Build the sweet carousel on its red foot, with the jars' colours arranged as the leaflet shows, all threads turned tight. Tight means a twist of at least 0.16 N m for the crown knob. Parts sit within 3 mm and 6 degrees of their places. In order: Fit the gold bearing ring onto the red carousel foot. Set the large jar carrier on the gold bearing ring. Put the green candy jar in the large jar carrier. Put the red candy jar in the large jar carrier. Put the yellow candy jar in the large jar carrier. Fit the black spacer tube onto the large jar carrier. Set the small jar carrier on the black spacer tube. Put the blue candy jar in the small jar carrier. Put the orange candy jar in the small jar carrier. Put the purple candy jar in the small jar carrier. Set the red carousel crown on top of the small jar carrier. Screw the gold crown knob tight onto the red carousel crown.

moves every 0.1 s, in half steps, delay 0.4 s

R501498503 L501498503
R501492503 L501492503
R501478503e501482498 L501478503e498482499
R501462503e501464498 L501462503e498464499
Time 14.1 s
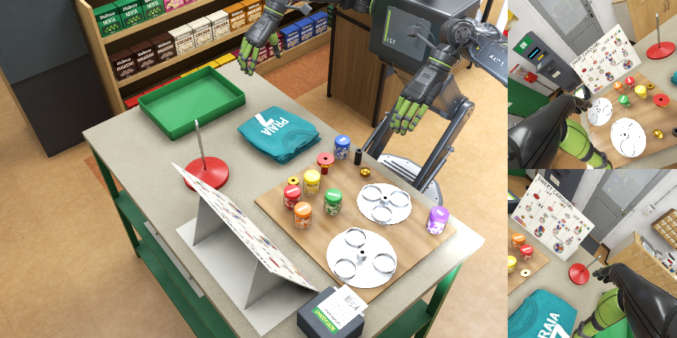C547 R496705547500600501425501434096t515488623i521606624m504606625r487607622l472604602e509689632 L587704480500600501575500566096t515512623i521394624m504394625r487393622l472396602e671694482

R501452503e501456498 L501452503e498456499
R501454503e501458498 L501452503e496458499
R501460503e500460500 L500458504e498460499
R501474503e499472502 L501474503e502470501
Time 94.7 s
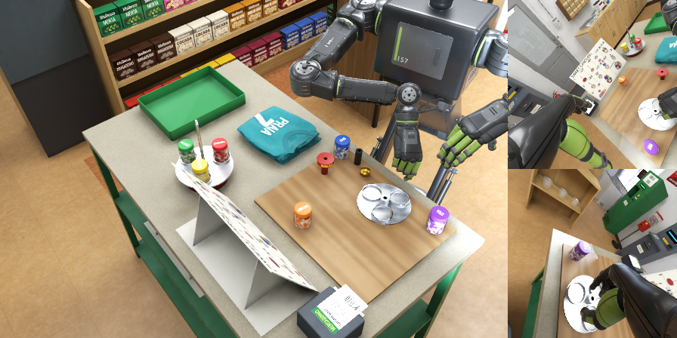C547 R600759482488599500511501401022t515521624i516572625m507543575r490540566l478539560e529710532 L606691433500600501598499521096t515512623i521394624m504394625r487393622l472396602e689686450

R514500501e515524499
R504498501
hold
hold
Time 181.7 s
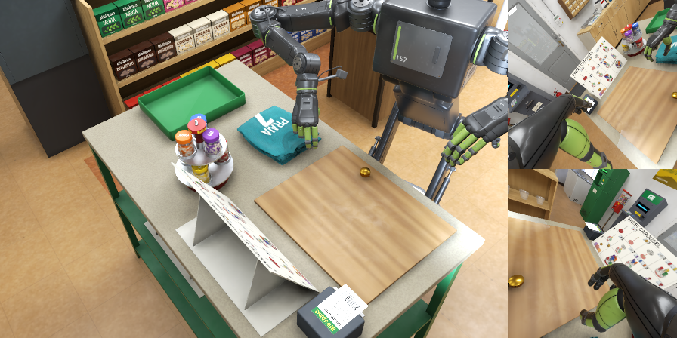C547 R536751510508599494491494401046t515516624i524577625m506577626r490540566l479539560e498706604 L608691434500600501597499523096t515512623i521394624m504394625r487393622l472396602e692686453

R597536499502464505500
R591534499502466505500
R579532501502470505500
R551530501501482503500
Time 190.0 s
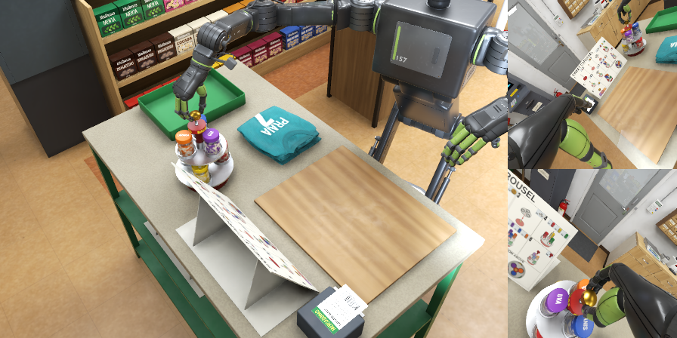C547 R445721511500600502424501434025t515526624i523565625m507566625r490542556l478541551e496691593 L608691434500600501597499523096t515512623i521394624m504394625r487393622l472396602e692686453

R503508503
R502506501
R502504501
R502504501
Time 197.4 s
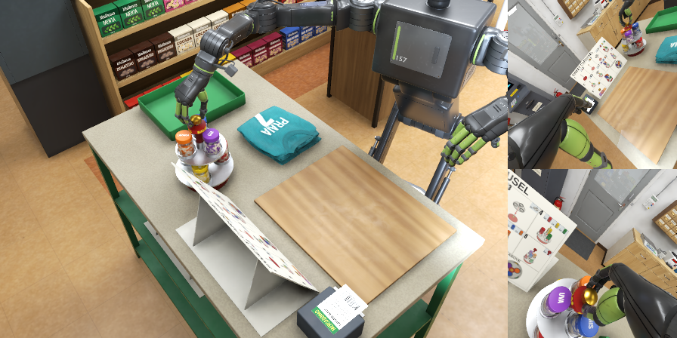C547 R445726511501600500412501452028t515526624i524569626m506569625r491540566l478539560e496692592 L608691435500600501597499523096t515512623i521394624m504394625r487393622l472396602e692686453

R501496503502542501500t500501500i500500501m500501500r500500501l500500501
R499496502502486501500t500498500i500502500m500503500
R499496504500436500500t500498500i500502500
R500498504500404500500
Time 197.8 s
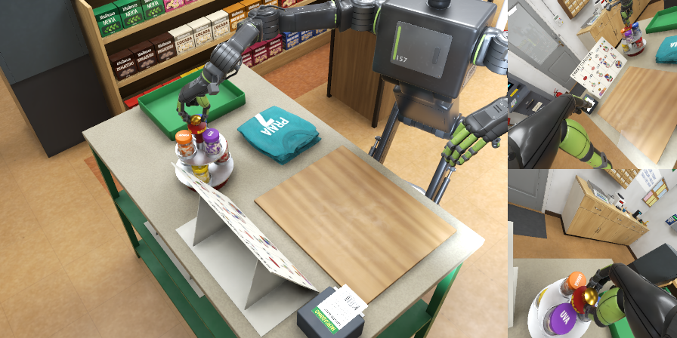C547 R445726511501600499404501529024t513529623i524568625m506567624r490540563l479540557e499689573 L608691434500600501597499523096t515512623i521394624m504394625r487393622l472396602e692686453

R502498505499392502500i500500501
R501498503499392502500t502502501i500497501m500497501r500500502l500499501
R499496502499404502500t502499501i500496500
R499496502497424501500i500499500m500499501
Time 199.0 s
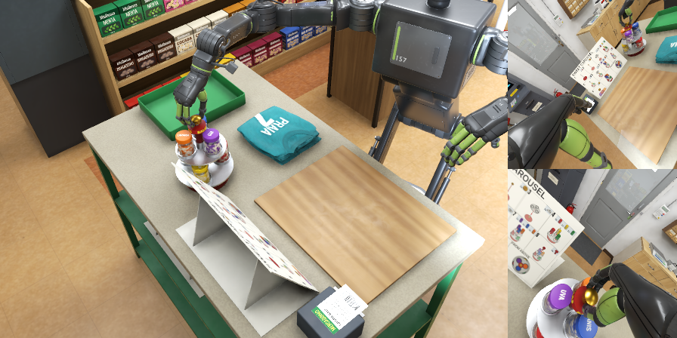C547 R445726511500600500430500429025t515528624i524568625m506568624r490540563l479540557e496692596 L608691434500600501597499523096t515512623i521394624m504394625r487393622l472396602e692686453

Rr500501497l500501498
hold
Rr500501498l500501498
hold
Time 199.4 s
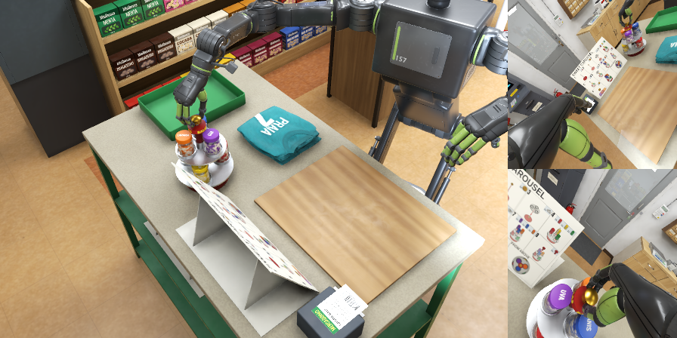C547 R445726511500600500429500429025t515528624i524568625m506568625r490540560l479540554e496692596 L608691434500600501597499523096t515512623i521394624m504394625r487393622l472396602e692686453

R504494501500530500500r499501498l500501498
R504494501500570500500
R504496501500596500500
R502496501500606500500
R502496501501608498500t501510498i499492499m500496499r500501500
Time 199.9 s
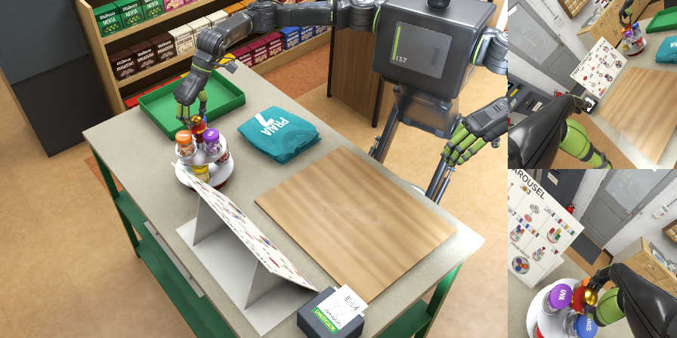C547 R445726511501600500423501436025t515528624i524568625m506568625r490541557l478541552e496692595 L608691434500600501597499523096t515512623i521394624m504394625r487393622l472396602e692686453

R503496499501608498500t502512497
R503496499500578500500t502506499i499497500m500499500
R502496501500524500500t501500500i500501500m500501500r500499500
R501496503500468500500t502498500i500503500m500503500
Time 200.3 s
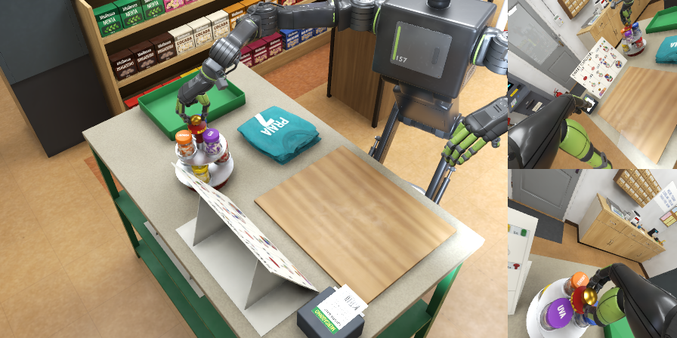C547 R445726512500600500400500497024t514528624i524567625m506566624r490542556l478542551e496691587 L608691434500600501597499523096t515512623i521394624m504394625r487393622l472396602e692686453

R501498503500422500500t502498500i500504500m500503500
R500498504500398500500
R501498503500390500500t500499500i500501500
R501498503499396502500t501503500i500498500r500499510l501497509
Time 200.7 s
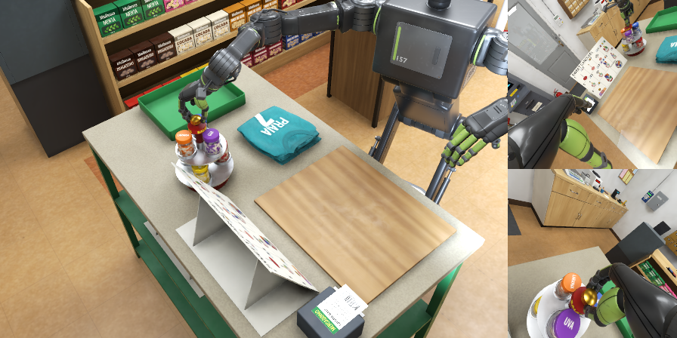C547 R445725511500600500404500529027t513526624i524568626m506567625r490542556l478542551e498689576 L608691434500600501597499523096t515512623i521394624m504394625r487393622l472396602e692686453

R502500501499406502500t501509499i499495499m500497500r500499508l501497507
R502498501497454501500t502514497i499493499m500495499r500500504l501499503
R502498501498532499500t500501500i500498500m500500501r500500503l500500502
R502498501499584497500t500505498i500497499m500499499r500500501l500500501
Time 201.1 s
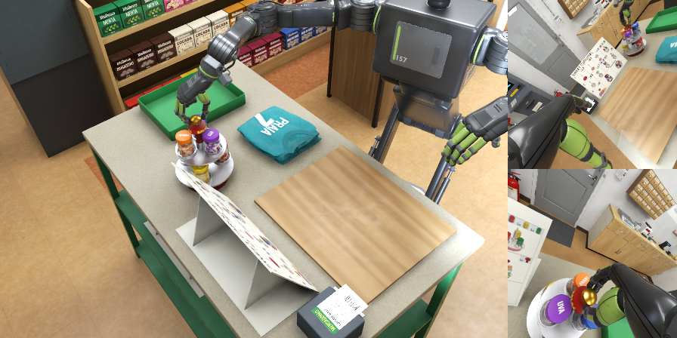C547 R445725511500600501411500454029t514525624i524571626m506569625r490541558l478541552e496691593 L608691435500600501597499523096t515512623i521394624m504394625r487393622l472396602e692686453

R503498499499604497500t501509498i499494499m500497499r500501498l500501499
R503498499500610500500t502511497r500500497l501500497
R501498498502610501500t503512497i499494499m500497499r500500497l501501497
R502498501502590501500t502507498i500497499m500499499r500500499l501500500
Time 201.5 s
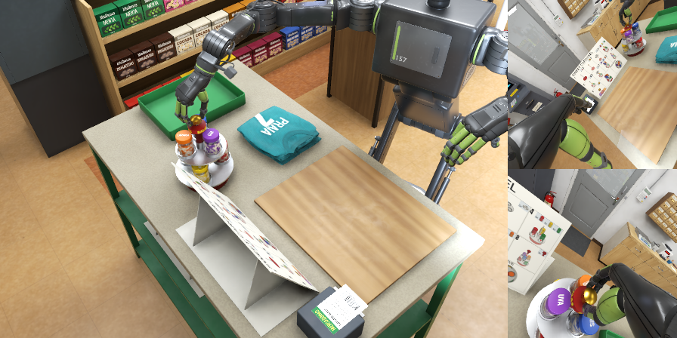C547 R445725512501600500407501462026t514528624i524569626m506568625r490540565l479539558e496691592 L608691435500600501597499523096t515512623i521394624m504394625r487393622l472396602e692686453

R502498501500536500500t501501500i500500499m500501500r500500501l500500501
R499498502500480500500t501498500i500502500m500502500
R499498504500432500500t501497500i500503500m500503500r500500502l499500501e486516559
R500498504500402500500
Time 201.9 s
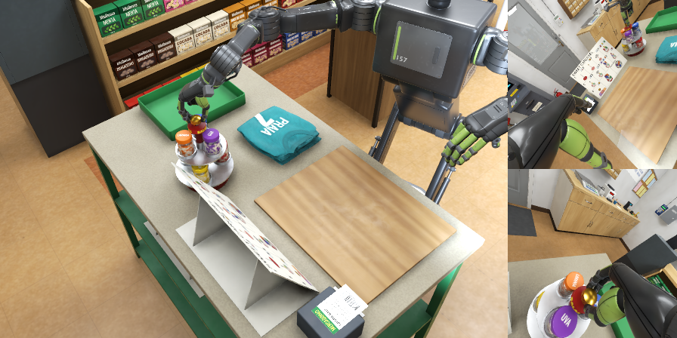C547 R445725511500600500407500537023t512529624i524568625m506566624r490541561l479540555e499689573 L608691434500600501597499523096t515512623i521394624m504394625r487393622l472396602e692686453

R500498504500392500500l500500501
R501496503499394502500t502502501i500496500m500497501r500500503l501499503
R502496501499404502500m500497501
R501498503497442501500i500496500m500497501
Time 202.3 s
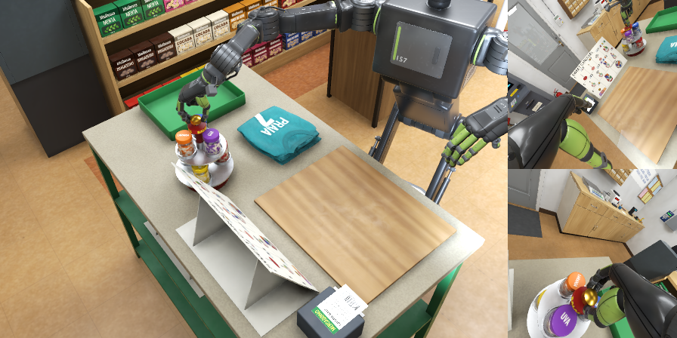C547 R445725511500600500400500496030t513526624i524571625m506569624r490541563l478540557e497691584 L608691434500600501597499523096t515512623i521394624m504394625r487393622l472396602e692686453

R502498501498516499500t501503499i500499500m500500499
R504498500499576497500t501509498i499497499m500499499r500500497l500501498
R504498500501602498500t501512496i499495498m500497498l501500497
R503498499500608500500r500500497l501500497
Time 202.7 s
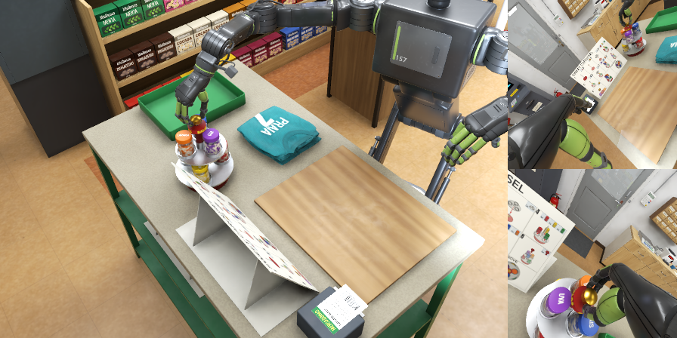C547 R445725512500600500423500436027t515527625i524569626m506567625r490541566l479539560e496693595 L608691434500600501597499523096t515512623i521394624m504394625r487393622l472396602e692686453

R500498500500612500500t503511497i499494499m500496499r500500497l501500497
R500496500500598500500t502508498i499496499m500497499r500500498l500500499
R501496503502548501500t501503500i500499500m500499500r500500501l500500501
R501496503502492501500t501499500i500502500m500502500
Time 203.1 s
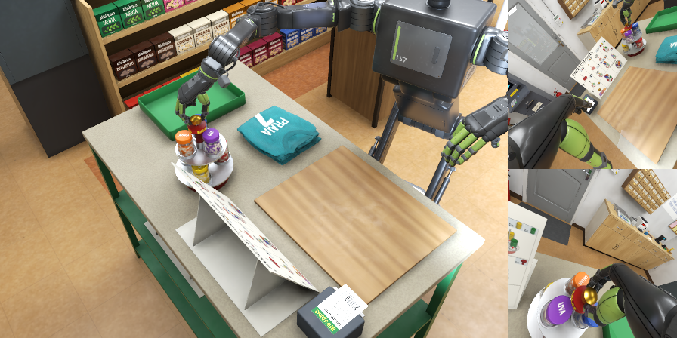C547 R445726511501600500400501498024t513529624i524568625m506567624r490541563l479539557e497691584 L608691434500600501597499523096t515512623i521394624m504394625r487393622l472396602e692686453

R499496504500440500500t501498500i500503500m500503500
R500498504499406502500
R500498504499392502500i500501500
R501496503500394500500t501499500i500497500m500497501r500500503l500500502
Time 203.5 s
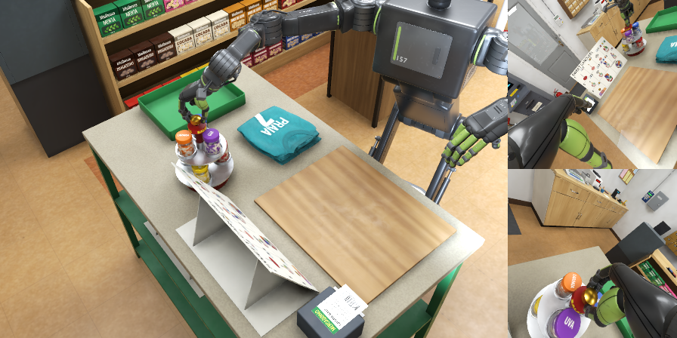C547 R445725511500600500406500534025t513528624i524568625m506567624r490540563l479539557e499690574 L608691434500600501597499523096t515512623i521394624m504394625r487393622l472396602e692686453

R501496503499402502500m500497501
R500498500497430501500i500497501m500497501l500500502
R502498501498500499500t501502500i499500500m500500499
R504498501499566497500t501507499i500498499m500498499r500500498l500500499
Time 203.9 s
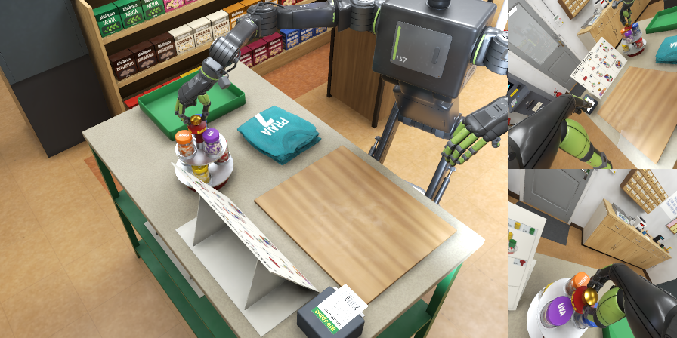C547 R445725511500600501408501460029t514526624i524570625m506569624r490540564l479539558e496692591 L608691435500600501597499523096t515512623i521394624m504394625r487393622l472396602e692686453

R504498500498600499500t501512497i500495498m500496498r500500497l501500497
R503498499500610500500t501512497
R503498499501610498500t503511497i499495499r500500497l501501497
R500498500501604498500t503509498m500496499l500500498
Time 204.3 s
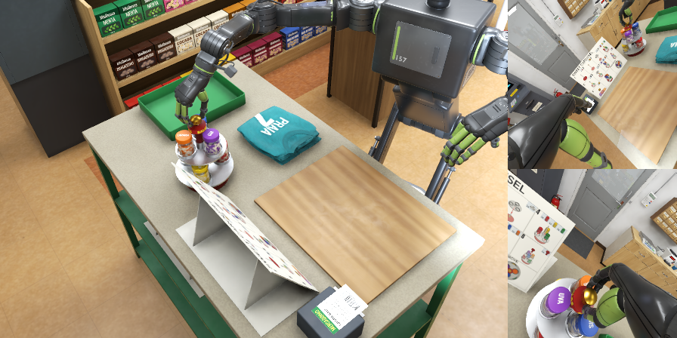C547 R445726512501600500411501455026t515527624i523569625m506567625r490540566l479539559e496692593 L608691434500600501597499523096t515512623i521394624m504394625r487393622l472396602e692686453

R500496500502558501500t501503500i500498500m500498500r499500500l500500501
R501496503501502503500t500499500i500501500m500501500r500500502
R500498504499448502500t501499500i500502500m500502500
R499498504500410500500i500502500
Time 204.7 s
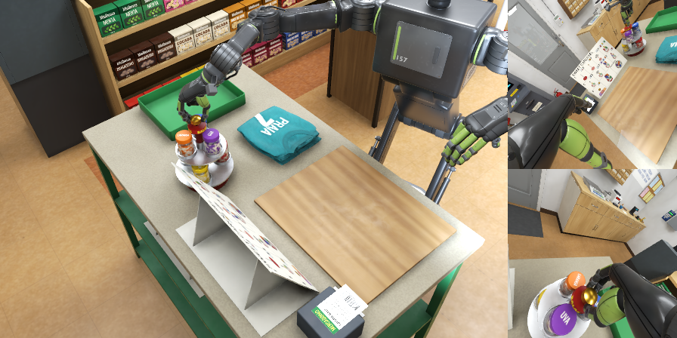C547 R445726511501600499406501533024t513528623i523567625m506566624r490540562l479540556e498690574 L608691434500600501597499523096t515512623i521394624m504394625r487393622l472396602e692686453

R500496504500394500500
R501496503499392502500t501499501i500497501m500501501r500500502l500500502
R501498503499400502500
R501498503499418502500i500499500
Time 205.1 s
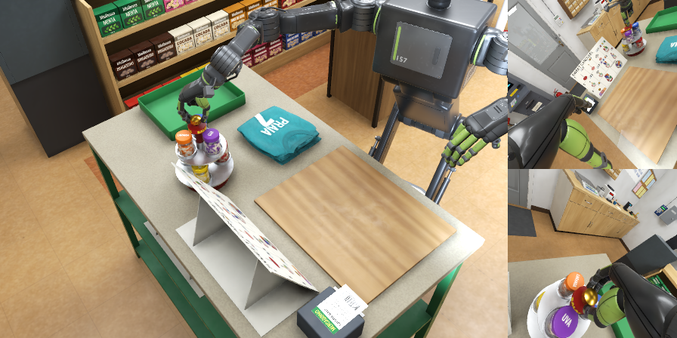C547 R445726511500600500401500514027t513526624i524569625m506568625r490540564l479539557e498690577 L608691434500600501597499523096t515512623i521394624m504394625r487393622l472396602e692686453

R502498501498484499500t501506499i500498499m500497499
R502498501499558497500t502511497i499495498m500495498r500500497l500500498e500504472 Le498498499
R504496500500596500500t502514496i499493498m500493498
R503498499500608500500l501500497
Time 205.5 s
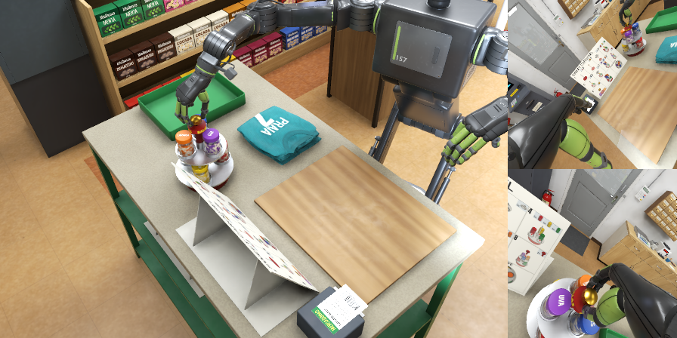C547 R445726511500600501423500436029t514525625i524569626m506569626r491540566l479539559e496692595 L608691434500600501597499523096t515512623i521394624m504394625r487393622l472396602e692686453

R500496500500610500500t502512497i499493499r500500497l501501497
R500496500500608500500t502511498i499494499l501500498
R502498501500568500500t501505499i500498500m500498500r500500499l499500500
R501498503502514501500t501500500i500501500m500501500r500500502l500500502
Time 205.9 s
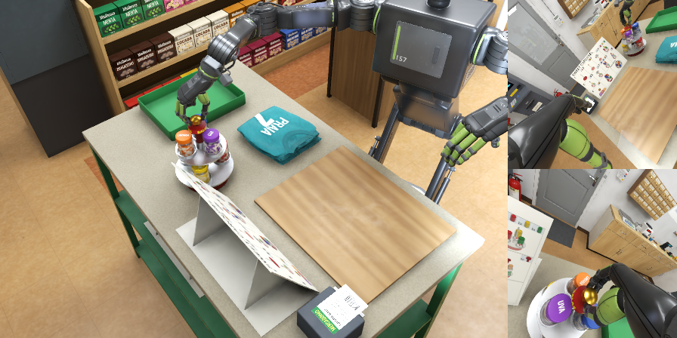C547 R445726511501600500400501490023t514529624i524568625m506566625r491540563l479539557e496692586 L608691434500600501597499523096t515512623i521394624m504394625r487393622l472396602e692686453

R500498504502458501500t501498500i500503500m500503500r500500502l500500502
R500498504500416500500
R500498504500396500500
R501496503500390500500t501502500i500498500r499500503l500500503
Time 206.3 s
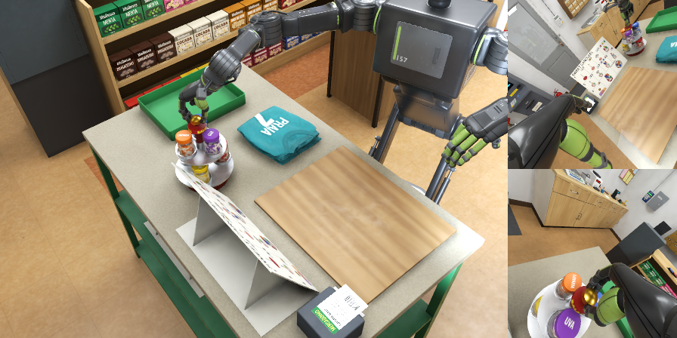C547 R445726511500600500407500537025t513528624i524568625m506566625r491540562l479539556e499690573 L608691434500600501597499523096t515512623i521394624m504394625r487393622l472396602e692686453

R501496503497398501500t502504500i500498500m500499500l500500502
R499496502497412501500t502509498i500496499m500496499r499500500l501500500
R499496502497442501500t502513496i499494498m500494498r500500497l501500497
R502496501497476501500i499493498m500494498
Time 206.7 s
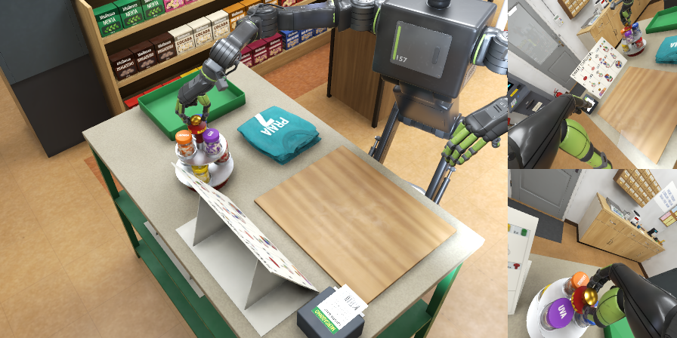C547 R445726511500600501406501466028t514526624i524570625m506569625r490540564l479539558e496692590 L608691435500600501597499523096t515512623i521394624m504394625r487393622l472396602e692686453

Rt500513497r500500497l500500497
Rr500500497
Rl500500498
R502496501501530498500r500501497l501501498
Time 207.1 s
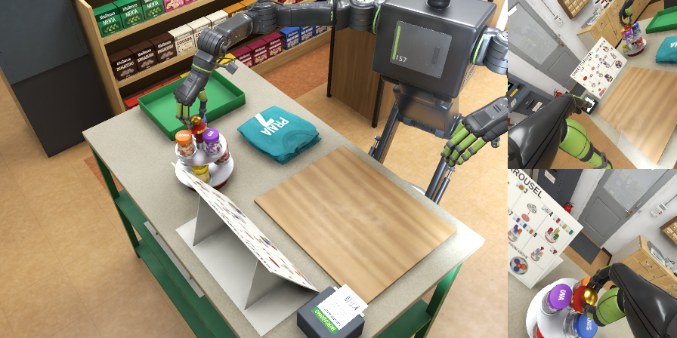C547 R445726512500600500429500429024t516529624i524569625m506567624r490540563l479539557e496693596 L608691434500600501597499523096t515512623i521394624m504394625r487393622l472396602e692686453

R502498501501570498500
R502498501500596500500r500501497l500501498
R502498501500606500500
R500498500501610498500
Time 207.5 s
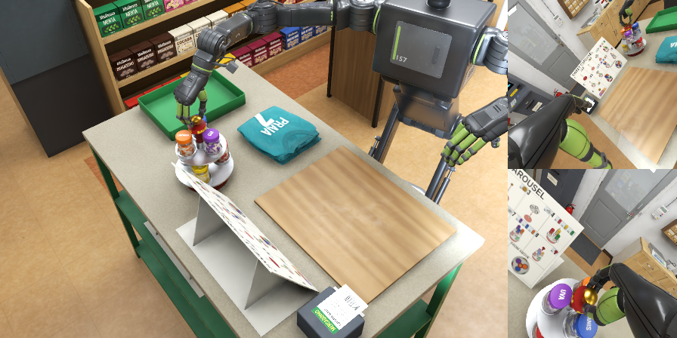C547 R445726512501600500423500436024t514529624i524568625m506567624r490540560l479540554e496693595 L608691435500600501597499523096t515512623i521394624m504394625r487393622l472396602e692686453

R499498502501610498500r500501499l500501499
R501498503502580501500t501506499i500497500m500498500
R501498503502524501500t501500500i500501500m500501500r500500501l500500501
R500498504502468501500t501498500i500503500m500502500r500499501l500499501
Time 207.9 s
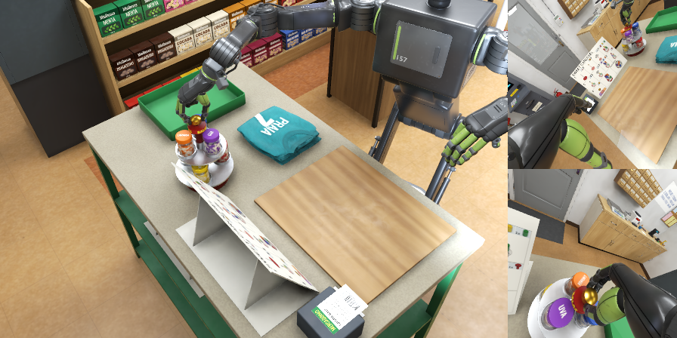C547 R445726511501600499400501507024t513529624i524568625m506567624r490541557l478541552e497691581 L608691434500600501597499523096t515512623i521394624m504394625r487393622l472396602e692686453

R500498504502422501500t501498500i500503500m500503500
R500498504500398500500
R500498504500392500500i500501500
R500498504499396502500t501501500i500496500m500496500r500499508l501498507
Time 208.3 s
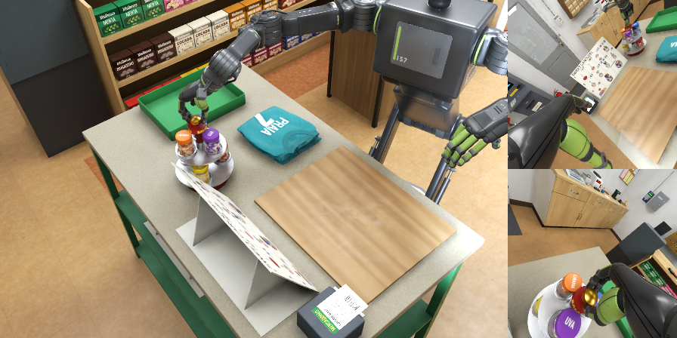C547 R445725511500600500404500529027t513527624i524569625m506568625r490541558l478541552e498690575 L608691434500600501597499523096t515512623i521394624m504394625r487393622l472396602e692686453

R500498500497408501500
R500498500497456501500
R502498501498532499500t501504499i499500500m500501500
R504498501501584498500t501510497i499498499m500499499r500501498l500501498
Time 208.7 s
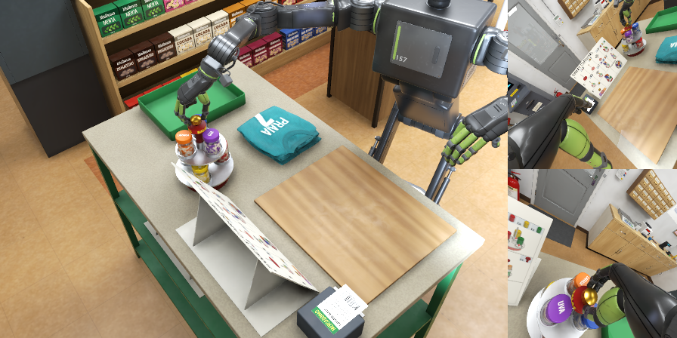C547 R445726511500600501412501453029t514526624i524570625m506570625r490540559l478540554e496692593 L608691435500600501597499523096t515512623i521394624m504394625r487393622l472396602e692686453

R504498500501604498500t501512497i499497499m500498499r500500497l501500497
R503498499500608500500t502511498i500496499m500496499l501500497
R501496498500612500500t503511497i500495499m500496499r500500497l501501497
R500496500500590500500t502507498i500497499m500498499r500500499l500501499
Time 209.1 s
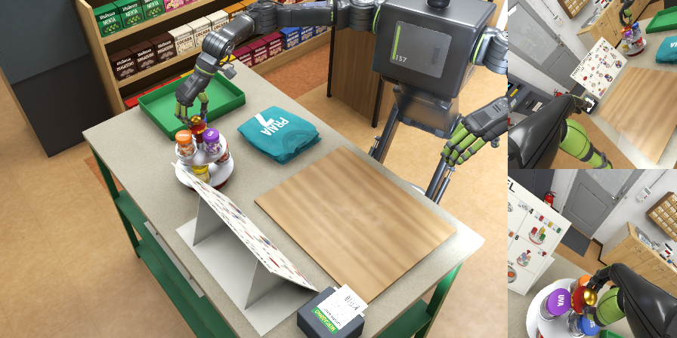C547 R445726512501600500407501463026t514528624i523569625m506568625r490540565l479539559e496692591 L608691435500600501597499523096t515512623i521394624m504394625r487393622l472396602e692686453

R500498500502538501500t501501500i499500500m500501500r500500501l500500501
R499496502502480501500t501498500i500503500m500503500
R499496504499430502500i500503500
R500498504499402502500
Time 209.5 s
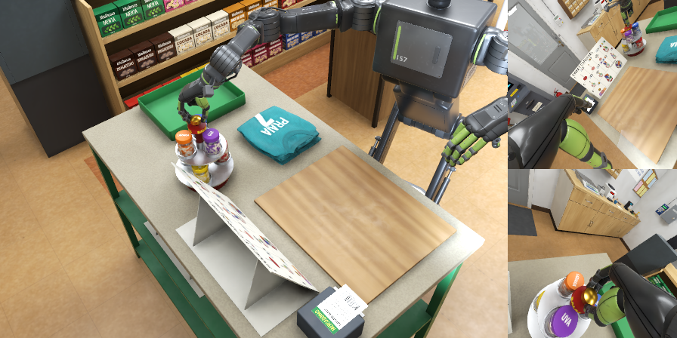C547 R445726511501600499405501531023t512529624i524568625m506566624r490540562l479539556e498690577 L608691434500600501597499523096t515512623i521394624m504394625r487393622l472396602e692686453

R502498505500392500500i500499500
R500498504500394500500t502499501i500497501m500497501r500500503l500500503
R499496502497406501500
R500496500497444501500i500496501l500500502
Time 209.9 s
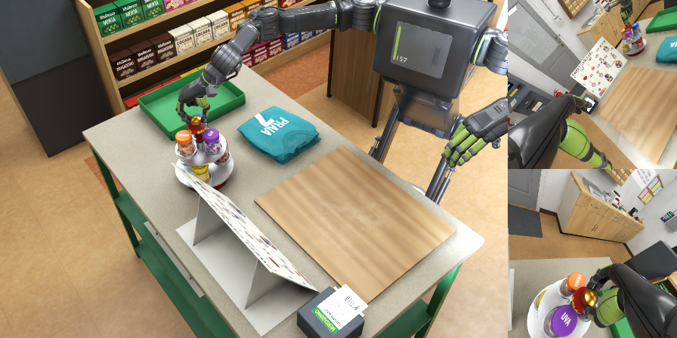C547 R445726511500600500400500505029t513526624i524570625m506569624r491540563l479539557e497690579 L608691434500600501597499523096t515512623i521394624m504394625r487393622l472396602e692686453

R502498501498516499500t501504499i500499499m500500499r499501500
R504498501501576498500t501510497i499497498m500498498r500500498l500500498
R504498500500602500500t501512497i499496498m500497498r500500497l501500497
R503496499500610500500t502511497i499495499m500496499r500500497
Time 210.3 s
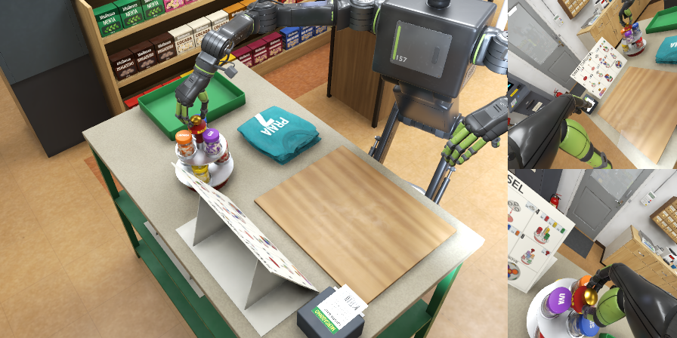C547 R445726511500600500423500436028t515525625i524569626m506567625r491540566l479539560e496692595 L608691435500600501597499523096t515512623i521394624m504394625r487393622l472396602e692686453

R500496500500610500500t503511497i499494499r500500497l501500497
R500496500500598500500t502508498i500496499l500500499
R502496501502548501500t501503500i500499500m500500499r500500501l500500501
R501496503502490501500t500499500i500502500m500502500
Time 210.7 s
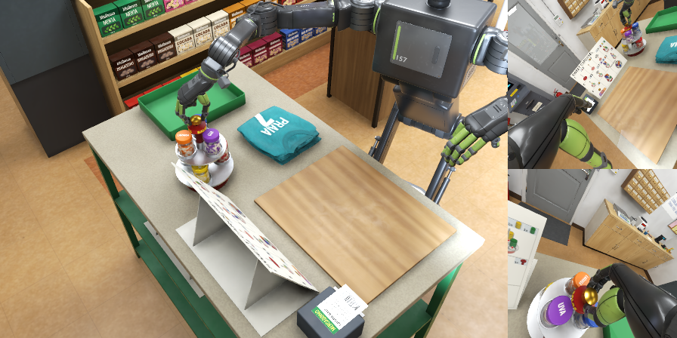C547 R445726511501600500400501498024t514528624i523568625m506566624r490540563l479539557e497691584 L608691434500600501597499523096t515512623i521394624m504394625r487393622l472396602e692686453

R500496504499438502500t501498500i500503500m500502500
R500496504499406502500i500502500
R500496504500394500500
R501498503500394500500t501502501i500497501m500502501r500500502l500500502
